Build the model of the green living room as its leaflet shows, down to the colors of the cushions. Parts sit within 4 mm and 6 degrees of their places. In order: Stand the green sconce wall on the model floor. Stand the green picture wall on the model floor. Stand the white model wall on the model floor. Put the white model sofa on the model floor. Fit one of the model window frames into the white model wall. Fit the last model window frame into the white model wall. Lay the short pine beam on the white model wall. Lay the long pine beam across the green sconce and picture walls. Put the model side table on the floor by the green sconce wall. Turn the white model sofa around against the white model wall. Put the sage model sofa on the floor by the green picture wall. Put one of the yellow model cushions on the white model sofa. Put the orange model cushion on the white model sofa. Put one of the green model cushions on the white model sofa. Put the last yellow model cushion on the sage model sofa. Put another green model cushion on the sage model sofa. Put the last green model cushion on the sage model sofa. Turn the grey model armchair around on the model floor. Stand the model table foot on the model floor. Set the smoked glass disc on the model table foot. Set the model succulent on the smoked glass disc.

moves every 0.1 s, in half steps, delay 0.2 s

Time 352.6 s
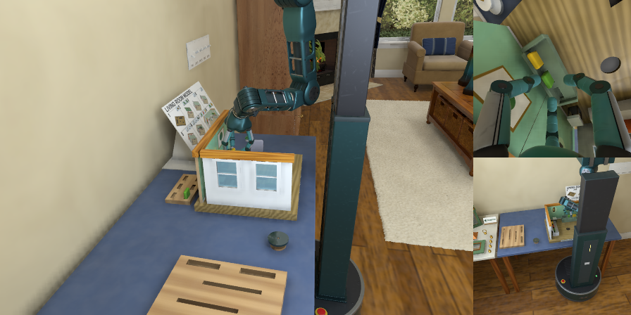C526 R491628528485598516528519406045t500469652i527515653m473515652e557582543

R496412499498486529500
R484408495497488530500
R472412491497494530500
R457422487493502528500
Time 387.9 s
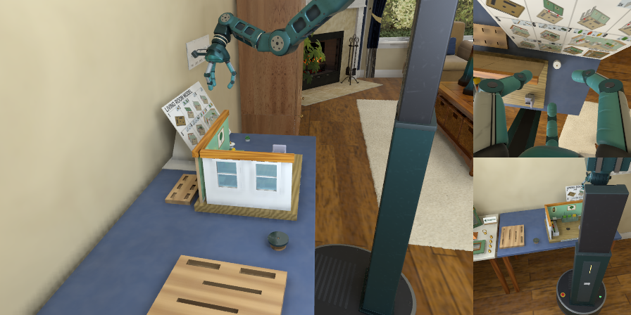C526 R476582584495600495558507581075t500454653i540523652m460523652e540540561

R500522500e500524500
R500538500e500536500
R500548500e501542498
R500552500e501544498
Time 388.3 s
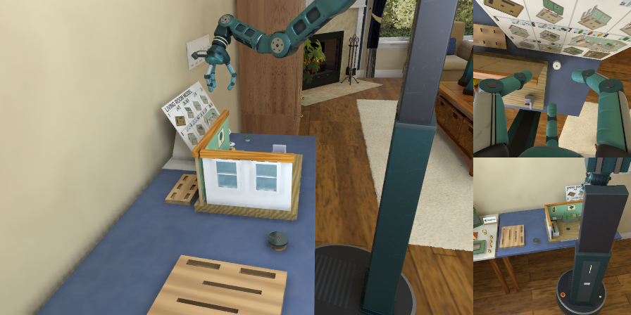C526 R476584584495600495558507581075t500454653i540523652m460523652e540543561

R500546500e500542500
R500542500e500542500
R500538500e500542500
R500540500e500542500
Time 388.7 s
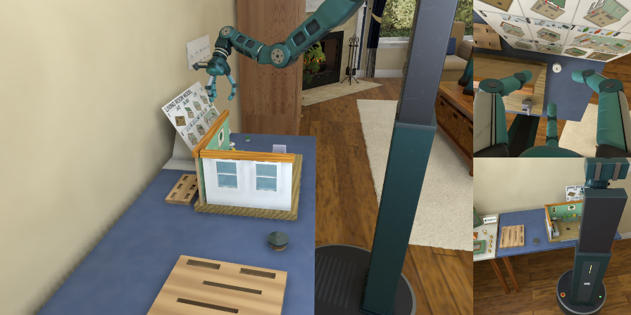C526 R476595584495600495558507581075t500454653i540523652m460523652e540552561

R500540500e500540500
R500534500e500538500
R500522500e499532502
hold
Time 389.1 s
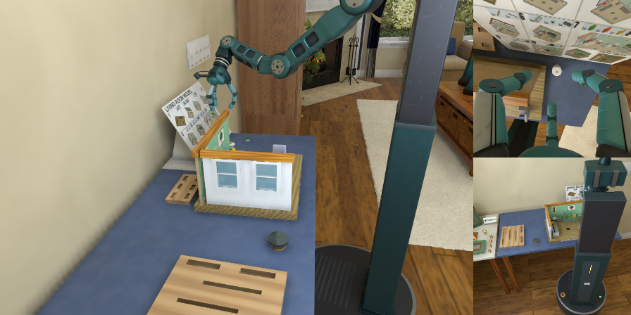C526 R476604584495600495558507581075t500454653i540523652m460523652e540561561

hold
hold
hold
hold
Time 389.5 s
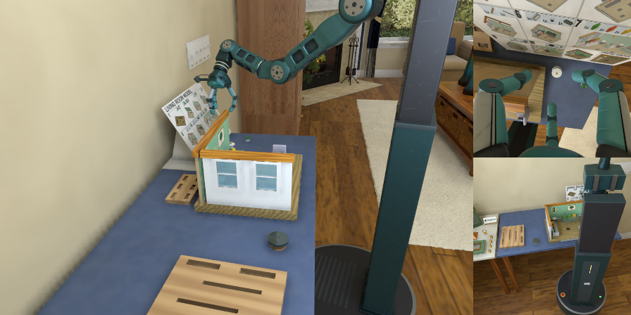C526 R476607584495600495558507581075t500454653i540523652m460523652e540565561

R508522503501508498500t500505500i496498500m504498500
R515546507501516498500t500511500i491495500m509495500
R524570511500526497500t500512500i490494500m510494500
R529588515500534497500t500503499i496498499m504498499
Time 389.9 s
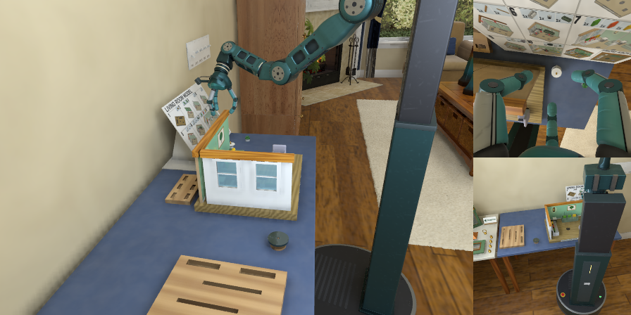C526 R478612585496600496563506577067t500459653i537521653m463521653e542568560

R531594509502538494500t500508498i490494498m510494498
R526586500503538492500t500502500i497498500m503498500
R518568494505530494500t500505499i495497499m505497499
R511548489507520498500t500499501i501501501m499501501
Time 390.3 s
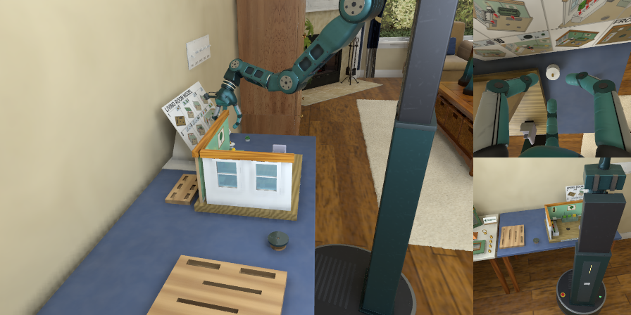C526 R484631586499600497582502557046t500468652i527516651m473516651e549576555

R506524492
R502506497502502501500
hold
hold
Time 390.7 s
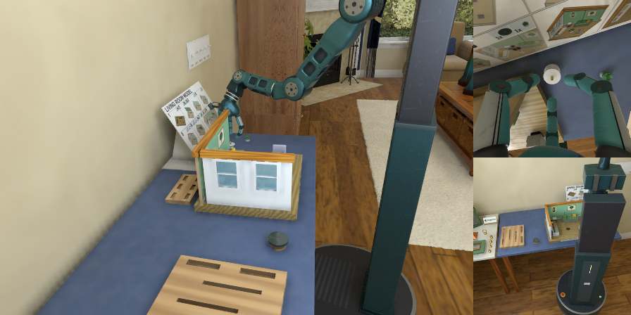C526 R486637585500600500587500550048t500467652i528516652m472516652e552579552

R500518500
R498534499
R498542499
R500544500500502500500
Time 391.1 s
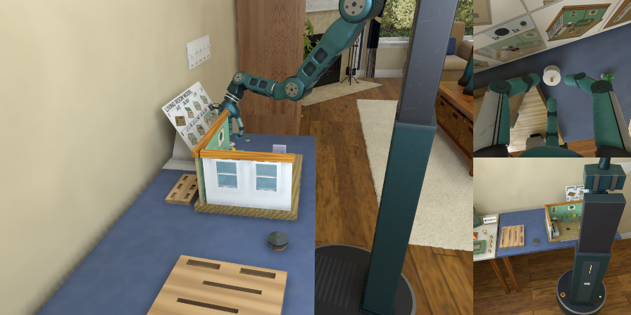C526 R486640585500600500587500550048t500467653i528516652m472516652e552579552

R500542500
R500534500
R500522500
R500512500
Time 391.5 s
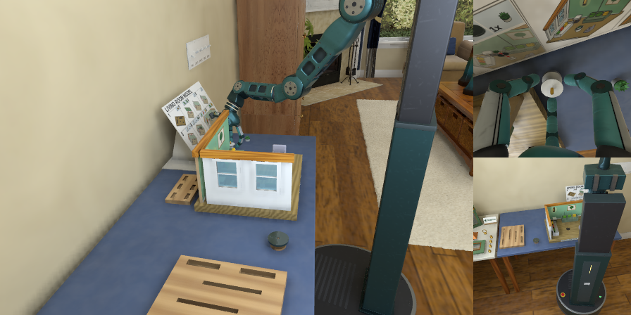C526 R486650585500600500587500549048t500467653i528516652m472516652e551578553

hold
hold
hold
Rt500506500i495497500m505497500
Rt500512500i490494500m510495500
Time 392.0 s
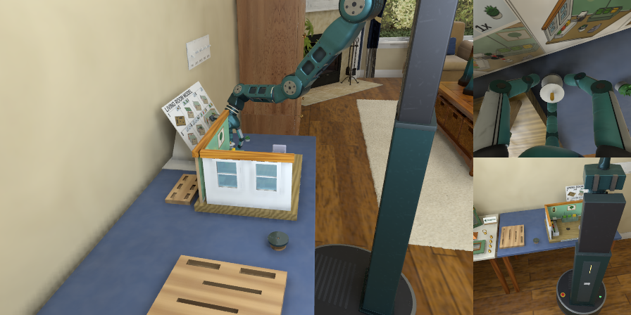C526 R486652585500600500587500549048t500467653i528516652m472516652e551578553

Rt500512500i490494500m510494500
Rt500513500i489494500m511494500
Rt500502499i497499499m502499499
Rt500505498i493496497m507496497
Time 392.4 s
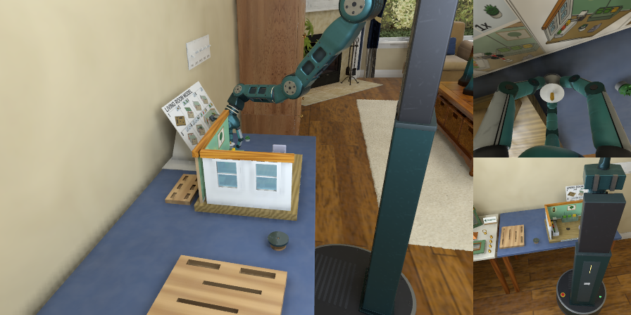C526 R486652585500600500587500549024t500480653i518510653m482510653e551578553

R500500500t500505497i493496496m507496496
R500496500i493496497
R500490500
R500484500t500505498m506497497
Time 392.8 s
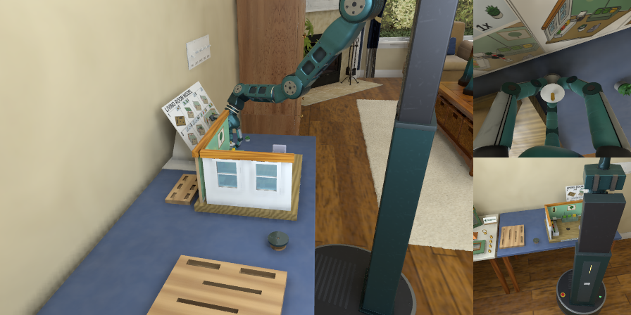C526 R486651585500600500587500549020t500482652i516509652m484509652e551578553

R500480500i493496497m507496497
R500480500t500506497i492495496m508495496
R500484500t500507497i491495495m509495495
Ri490494495m510494495
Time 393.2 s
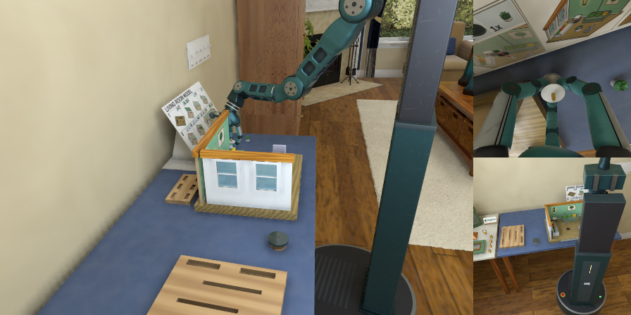C526 R486648585500600500587500549019t500483652i516509652m484509651e552579552

Rt500508497i488493494m511493495
hold
Rt500509496m512493494
R507494501499500504500
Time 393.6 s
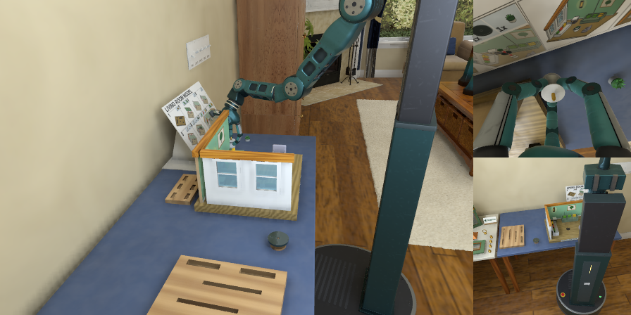C526 R486646585500600500587500549018t500483652i515509652m485509652e552579552

R519482502497498510500
R541474496493498515500
R564470487492498517500
R577472469493496515500
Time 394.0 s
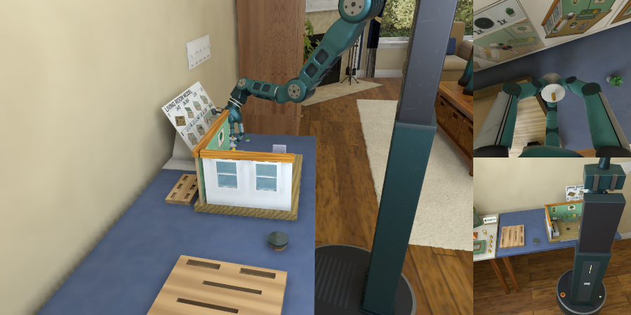C526 R490643585493600498587507550018t500484651i515509652m485509652e558583550

R578472446496492512500
R569474422498488509500
R555476404501486506500
R540480391503482500500
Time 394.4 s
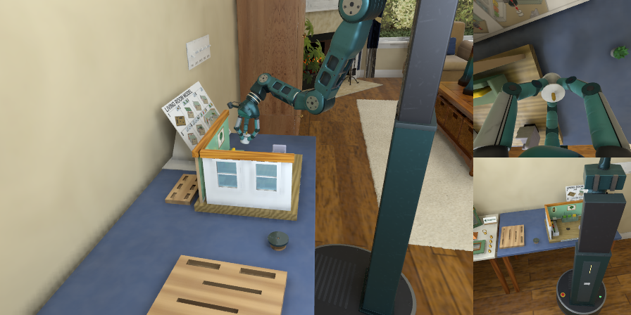C526 R506636574483598494582518554018t500484651i515509652m485509652e575592538

R525484387503478492500
R515492387505476491500
R508502387506474489500
R505514384505472487500
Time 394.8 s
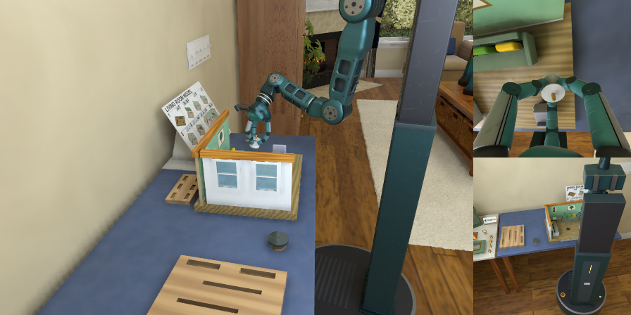C526 R512633553485599495575514565018t500484651i515509652m485509652e582595528

R507522381507470485500
R511528386508468486500
R511530399509470489500
R508530425507474491500
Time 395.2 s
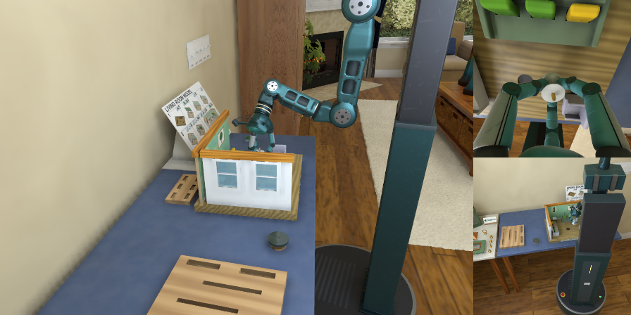C526 R514637524498600501557501582018t500484651i515509652m485509652e588596521

R506526454507478491500
R502518478507484495500
R499508492
hold
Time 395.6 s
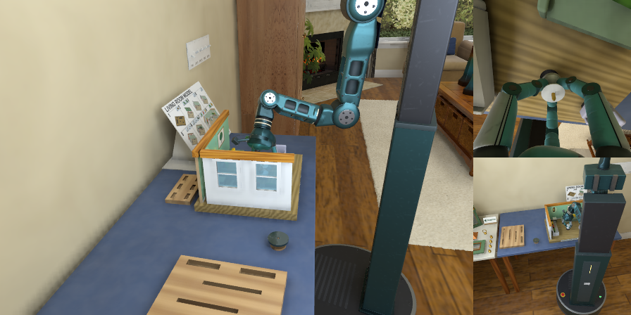C526 R516642513503600507543492590018t500484651i515509652m485509652e587596520

R500498500
hold
R500502500498500499500
R498506499
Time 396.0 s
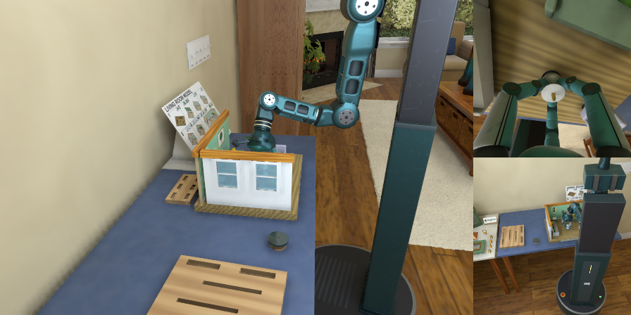C526 R516643512503600508542492590018t500484651i515509652m485509652e586596520

R497510500
R500512500
R500512500
R500510500
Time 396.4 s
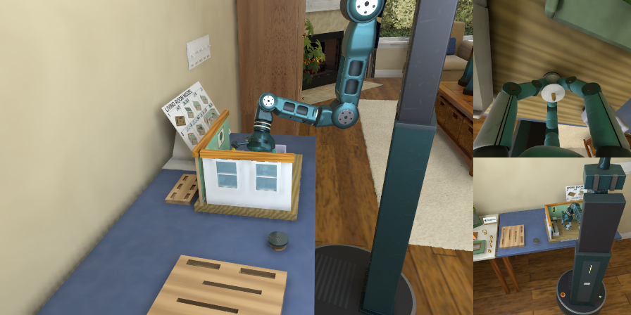C526 R516645512504600507542492591018t500484651i515509652m485509652e586596520

R500508500
hold
hold
Rt500506497i491495495m509495495
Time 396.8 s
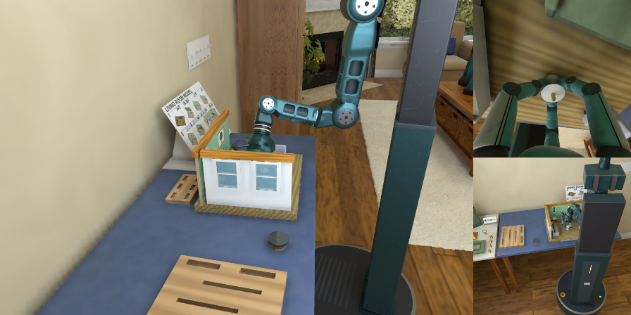C526 R516646512504600507542492591018t500484651i515509652m485509652e586596520

Rt500502499i497498498m503498498
Rt500499500i501500500m499500500
Rt500499500i501501500m499501500
Rt500498500i502501500m498501500
Rt500497500i502501500m498501500
Rt500493500i505503500m495503500
Rt500487501i510506501m490506501
Rt500488501m490506501
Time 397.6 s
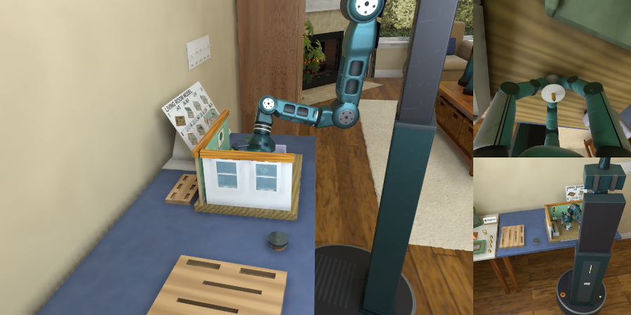C526 R516647512504600507542492591026t500479651i519511652m482511652e586596520

hold
Ri503502500
hold
hold
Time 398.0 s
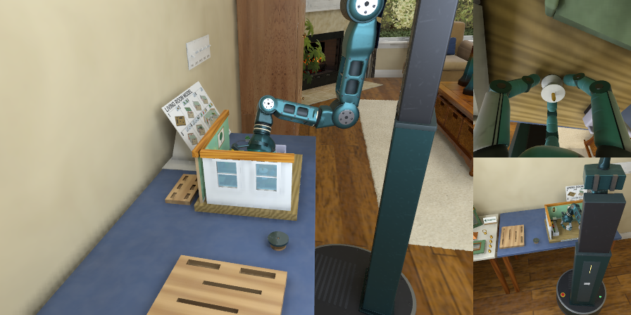C526 R516647512504600507542492591047t500468652i527516653m472516653e586596520

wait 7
R500498500
R500484500
R500470500
R500464500
R500462500
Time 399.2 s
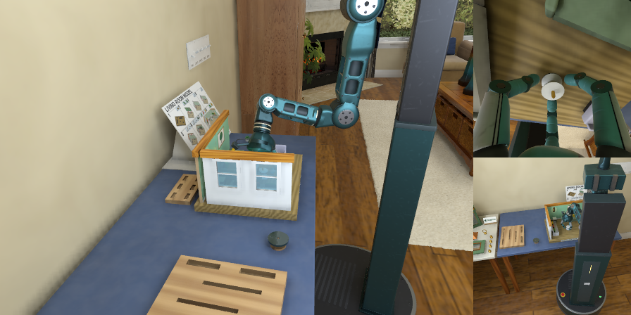C526 R516643512503600507542492591049t500467652i528516653m472516653e586596520

R500464500501502498500
R500468500
R500480500
R500494500
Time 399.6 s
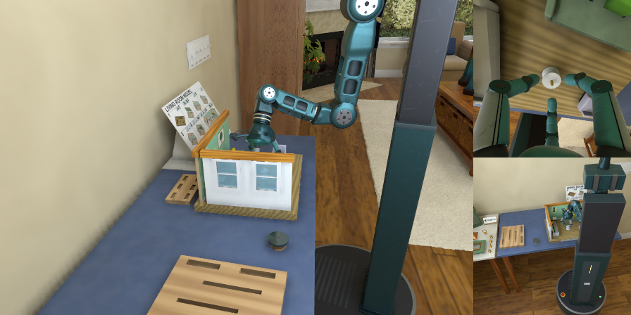C526 R516635512504600507543492590049t500467652i528516653m472516653e584596520

hold
hold
R500480497501494506500t500498500i503501500m498501500
R501458493504488511500t500492500i507504500m493504500
R502436478508482516500t500490500i509505500m492505500
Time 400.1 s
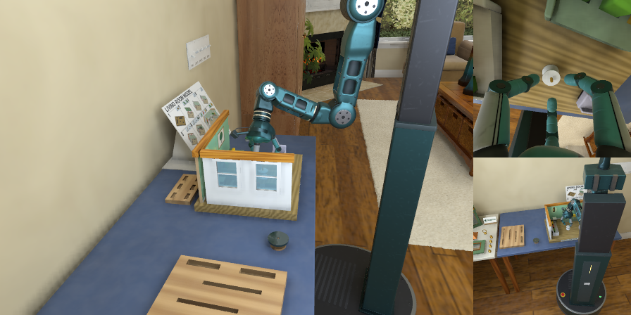C526 R516635512504600507542492590049t500467652i528516653m472516653e584596520

R501420463507476521500
R499406443507472526500
R497400429508468529500
R497404419508466529500
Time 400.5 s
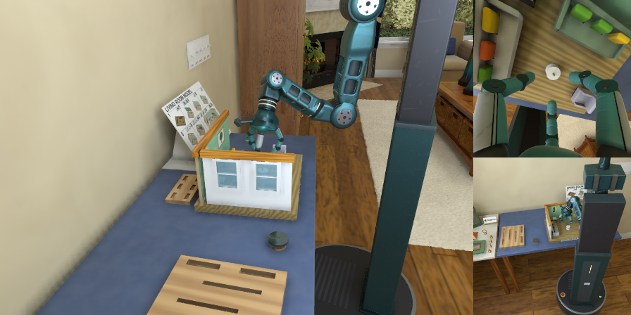C526 R515619506487599512528492596068t500457652i536521653m464521653e583595519

R500414413508466529500
R499432408508464529500
R498450402511462529500
R497464394514462524500
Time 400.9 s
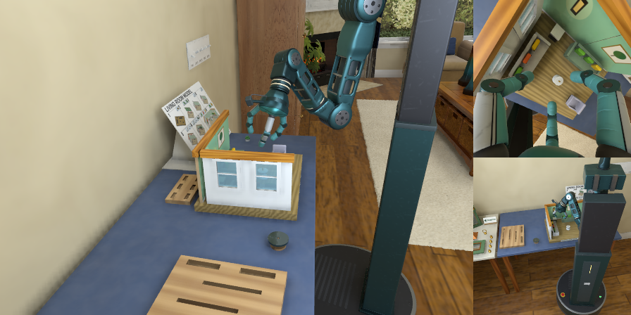C526 R514600490465593512508490599069t500457652i537521653m463521653e577595515

R496474385514462521500
R496484385513464513500
R500498393512466504500
R504516407509468495500
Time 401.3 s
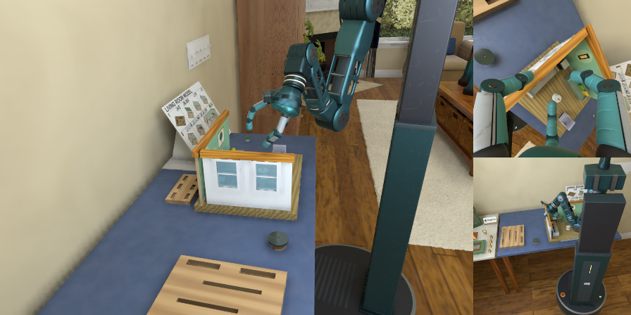C526 R513591467445583508482479596069t500457652i537522653m463521653e572592504

R509536421510470485500
R513560431511470476500
R514582437512468469500
R513600444511466463500
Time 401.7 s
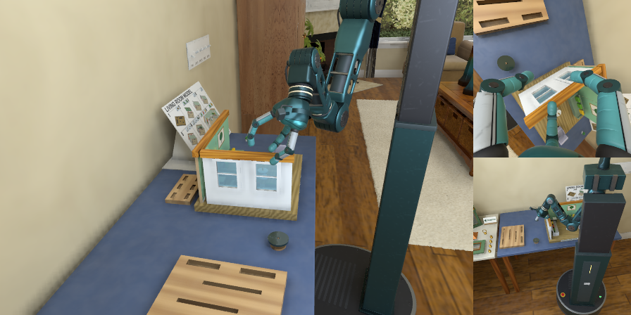C526 R514594445446584502459472587069t500457652i537522653m463521653e568588493

R512610456511468460500
R510612467508470461500
R507608475503472464500
R504600485502476468500
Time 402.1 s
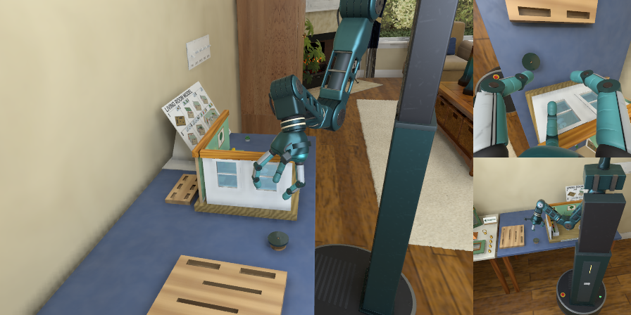C526 R518615432469595501433477571069t500457652i537522653m463521653e564585489

R502588491501480473500
R501568496499484479500
R501546498497490485500
R499524502498496493500
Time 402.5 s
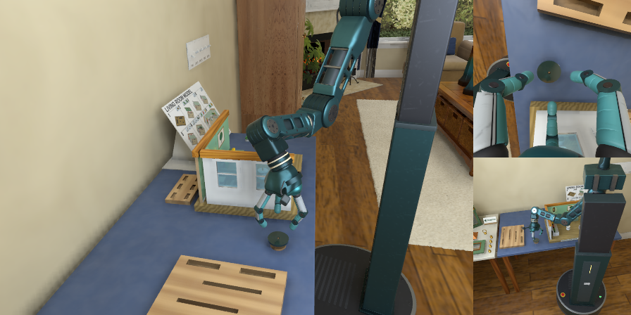C526 R520639428495600501416495555069t500457652i537522653m463521653e554578483

R499508502498498499500
hold
hold
R502510501
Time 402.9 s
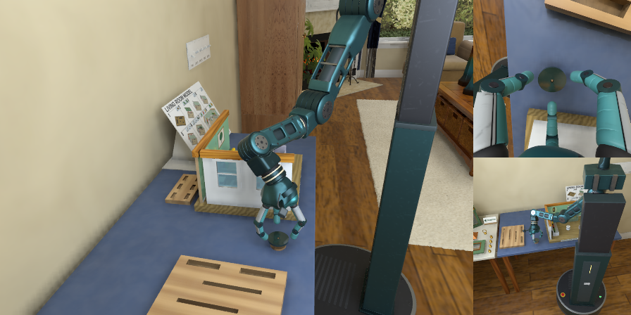C526 R520644428500600500414500552069t500457652i537522653m463521653e552577482

R500522503
R499528502
R498526499
R500522500
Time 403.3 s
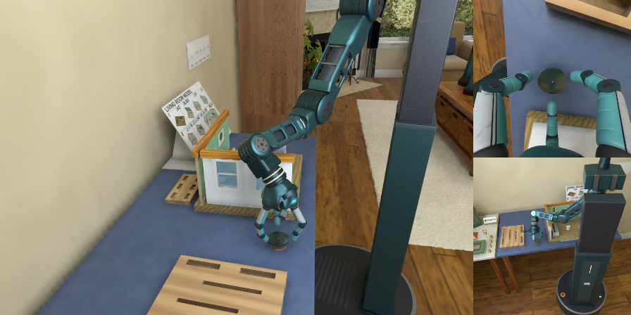C526 R520646428500600500414500551069t500457652i537522653m463521653e552577482

R502514501
R500506500
hold
hold
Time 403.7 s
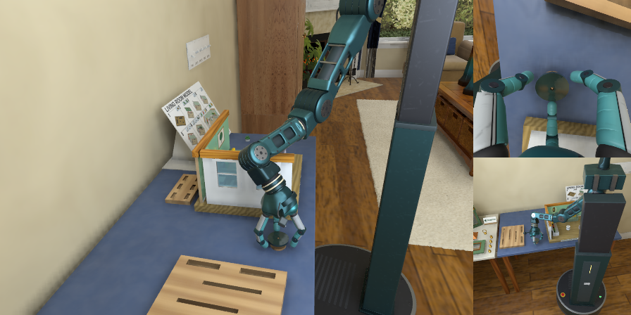C526 R520651428499600500414500552069t500457652i537522653m463521653e551575481

hold
Rt500506500i495497500m505497500
Rt500511500i490494500m510494500
Rt500501500i498499500m503499500
Rt500506499i492495498m508495498
